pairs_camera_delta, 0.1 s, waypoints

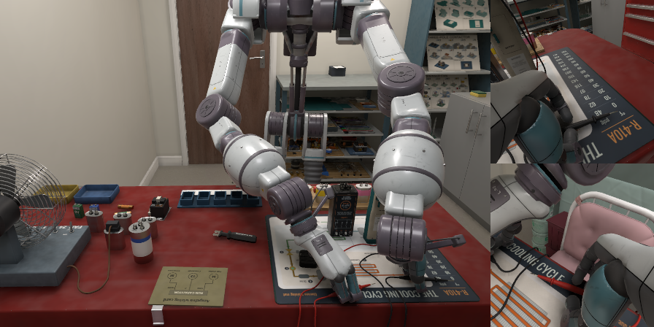R 230 298 808, 33 83 45, 29 36 -89, 10, tips 24 37 133, 26 80 135, 8 54 93. L 419 288 844, 36 88 32, -13 38 -91, 4, tips 25 -41 131, 27 -76 133, 9 -54 90. Base. Camera 600, -1 -92 -39

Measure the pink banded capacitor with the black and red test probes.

R: position x=+1 y=+3 z=+1 rotation rx=+0.1 ry=+0.5 rz=+0.2 grip=-1 thumb thumb_x=+0 thumb_y=+0 thumb_z=+0 index index_x=+0 index_y=+0 index_z=+0 middle middle_x=+0 middle_y=+0 middle_z=+0 | L: position x=+0 y=+3 z=+2 rotation rx=-0.1 ry=+0.8 rz=+0.3 grip=+5 thumb thumb_x=-1 thumb_y=+3 thumb_z=+2 index index_x=-1 index_y=-3 index_z=+2 middle middle_x=+0 middle_y=+0 middle_z=+0 | base forward=+0 left=+0 turn_left=+0.0
